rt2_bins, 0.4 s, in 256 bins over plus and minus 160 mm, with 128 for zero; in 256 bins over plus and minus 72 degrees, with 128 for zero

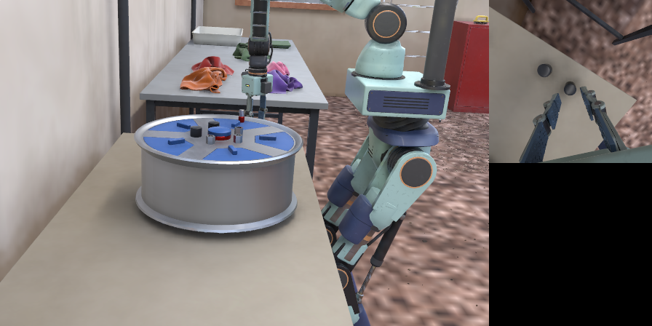R 361 -288 65, -2 -1 -100, -69 -72 2, 44. Base. Camera 410 1549 567, -1 -94 -33, -100 -1 5

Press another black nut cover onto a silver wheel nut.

0 130 126 107 128 128 129 173 128 128 128
